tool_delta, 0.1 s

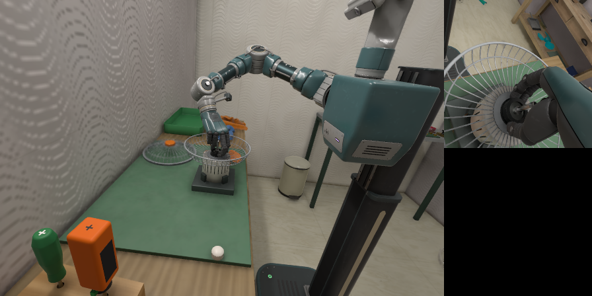R 12 319 676, 1 100 0, 54 -1 -84, 33, tips 11 22 124, 25 68 125, 6 72 125, -10 43 56, -22 42 51. Base. Camera 464, 3 42 91, 100 -8 0

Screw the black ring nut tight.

R498500500501500507485t519533488i496487496m499484494r500500500l501499501 B500500500
